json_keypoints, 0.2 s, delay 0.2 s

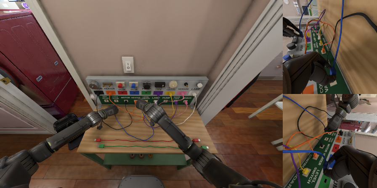R 539 -10 964, 78 -22 -59, 27 96 0, 6, tips 13 25 104, 14 51 104, 5 37 53, -8 34 48, -18 34 43. L 562 208 867, 78 19 -60, -24 97 -1, 6, tips 13 -26 104, 13 -52 105, 6 -38 53, -9 -35 47, -18 -35 42. Base. Head 0 45. Camera 134 1 1462, 71 0 -71, 0 -100 0
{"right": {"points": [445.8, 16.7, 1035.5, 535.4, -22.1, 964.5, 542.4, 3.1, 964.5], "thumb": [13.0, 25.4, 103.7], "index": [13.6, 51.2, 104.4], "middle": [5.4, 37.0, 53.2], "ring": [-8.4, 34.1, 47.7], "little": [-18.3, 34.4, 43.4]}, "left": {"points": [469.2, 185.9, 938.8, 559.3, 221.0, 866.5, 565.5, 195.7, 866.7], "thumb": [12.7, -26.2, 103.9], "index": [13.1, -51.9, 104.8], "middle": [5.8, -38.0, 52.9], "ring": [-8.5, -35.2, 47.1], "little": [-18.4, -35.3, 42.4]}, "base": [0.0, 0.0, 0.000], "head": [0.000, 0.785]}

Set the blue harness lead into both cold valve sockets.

{"right": {"points": [489.8, 56.9, 1032.3, 586.9, 45.7, 962.0, 587.1, 65.7, 962.0], "thumb": [13.5, 35.6, 100.8], "index": [15.0, 41.5, 101.2], "middle": [5.4, 37.1, 53.3], "ring": [-8.4, 34.2, 47.5], "little": [-18.1, 34.4, 43.4]}, "left": {"points": [508.1, 213.1, 933.2, 604.6, 223.9, 862.0, 604.8, 203.9, 861.9], "thumb": [13.6, -37.9, 100.2], "index": [15.0, -40.2, 100.9], "middle": [5.8, -38.0, 52.8], "ring": [-8.6, -35.4, 46.9], "little": [-18.1, -35.3, 42.4]}, "base": [0.1, 0.0, 0.000], "head": [0.002, 0.787]}
